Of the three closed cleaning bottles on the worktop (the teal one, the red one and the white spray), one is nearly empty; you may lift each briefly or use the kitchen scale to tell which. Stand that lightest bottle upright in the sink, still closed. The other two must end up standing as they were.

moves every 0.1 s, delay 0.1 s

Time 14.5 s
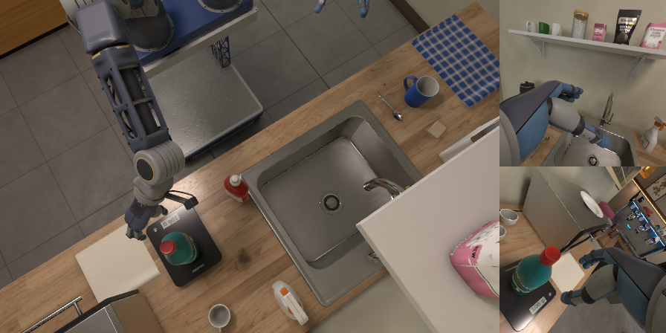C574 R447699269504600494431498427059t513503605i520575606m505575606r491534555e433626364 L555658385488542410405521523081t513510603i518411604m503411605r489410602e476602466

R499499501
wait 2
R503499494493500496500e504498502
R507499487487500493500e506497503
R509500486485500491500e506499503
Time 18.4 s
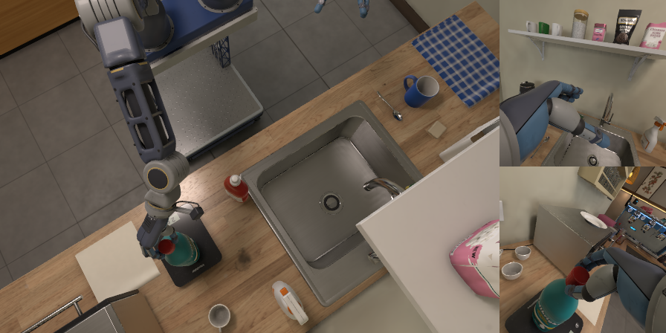C574 R454703255520592465430488430029t513515605i520557606m505557606r491534551e439630361 L555658385488542410405521523081t513510603i518411604m503411605r489410602e476602466

Rt501518496i499492498m500490497r500501498
Rr500501498
Ri499493498r500501498
Rm500490496
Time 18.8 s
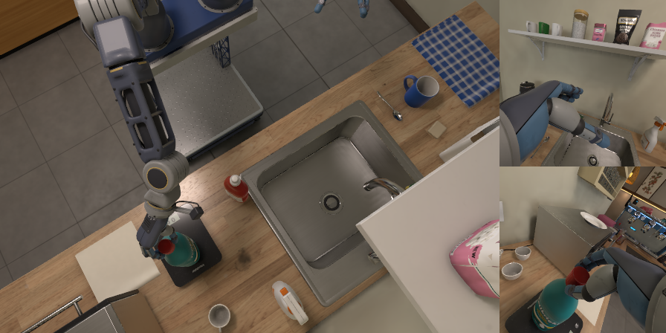C574 R455703255520592465430488430029t513515605i520556605m505557606r491535548e438630361 L555658385488542410405521523081t513510603i518411604m503411605r489410602e476602466

hold
hold
hold
hold
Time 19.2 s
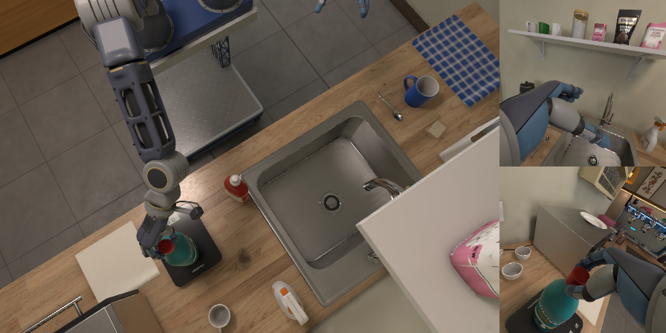C574 R455703255520592465430488430029t513515605i520556605m505557605r491535547e438630361 L555658385488542410405521523081t513510603i518411604m503411605r489410602e476602466

hold
hold
R499498501
hold
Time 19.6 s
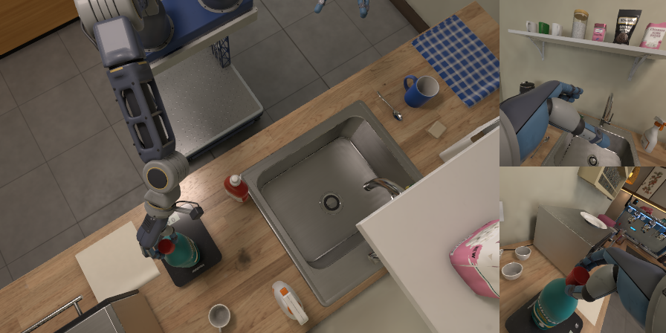C574 R455703255520592465430488430029t513515605i520556605m505557605r491535547e438630361 L555658385488542410405521523081t513510603i518411604m503411605r489410602e476602466

hold
hold
hold
hold
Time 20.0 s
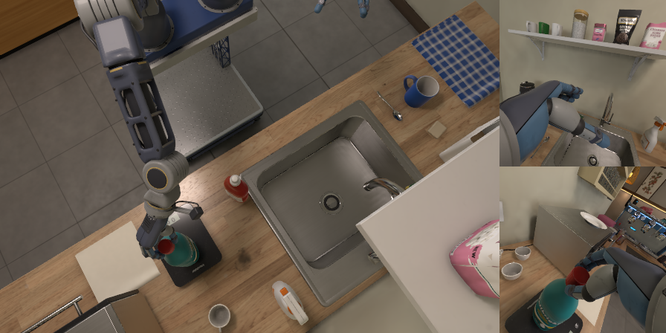C574 R454703255520592465430488430029t513515605i520556605m505557605r491535547e438630361 L555658385488542410405521523081t513510603i518411604m503411605r489410602e476602466

hold
hold
hold
hold
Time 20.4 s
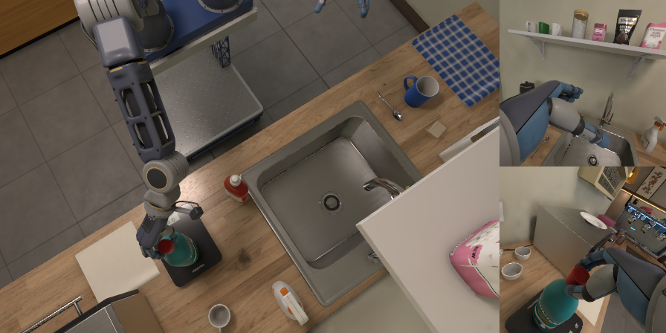C574 R454703255520592465430488430029t513515605i520556605m505557605r491535547e438630361 L555658385488542410405521523081t513510603i518411604m503411605r489410602e476602466

Rt500518496r500501499
hold
hold
R508499501500499500500
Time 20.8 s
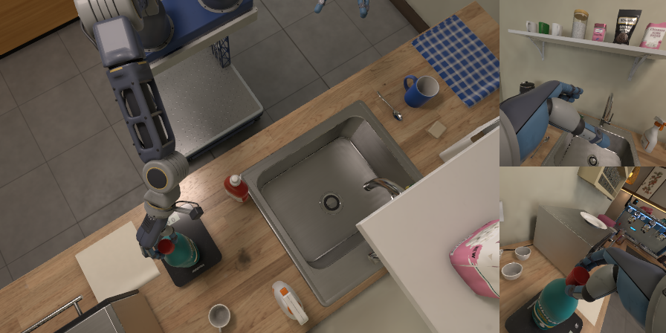C574 R454703255520592465430488430029t513515605i520556605m505557605r491536547e438630361 L555658385488542410405521523081t513510603i518411604m503411605r489410602e476602466

R518499502
R524498503500498500500
R526498505500498500500
R531499507500498500500
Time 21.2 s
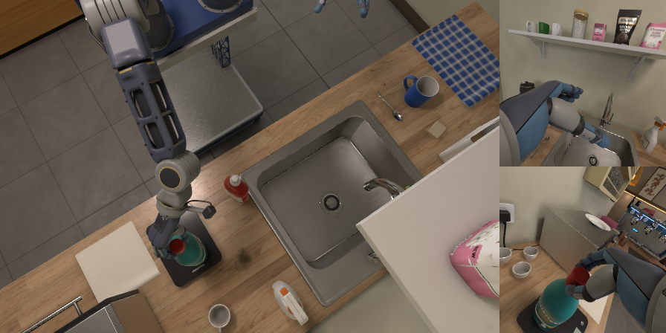C574 R463703255520592466432488428029t513515605i520556605m505557605r491536546e441631361 L555658385488542410405521523081t513510603i518411604m503411605r489410602e476602466

R535498509500497500500
R538498513500497500500
R539499517500497500500
R543499521499496500500
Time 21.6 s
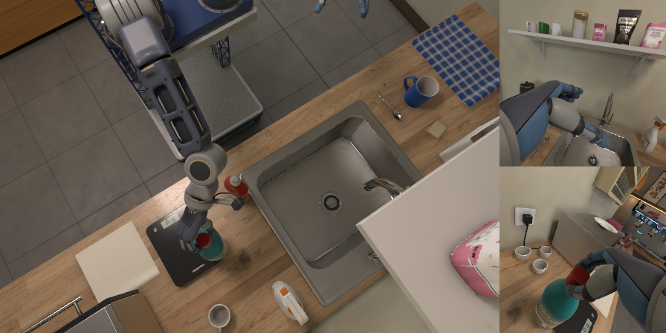C574 R479703260522592467435488425029t513515605i520556605m505557605r491536546e447632362 L555658385488542410405521523081t513510603i518411604m503411605r489410602e476602466

R545499524499496500500e522499511
R545498526500496500500e522500511
R544498527501496500500e520501510
R545499527500496499500
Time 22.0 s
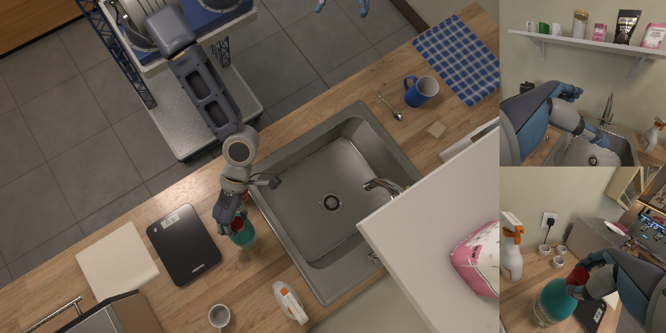C574 R499703270523592468440488421029t513515605i520556605m505557605r491536546e456632366 L555658385488542410405521523081t513510603i518411604m503411605r489410602e476602466

R545499527500496499500
R545499527500496500500
R545498527500496500500
R545499527500496500500
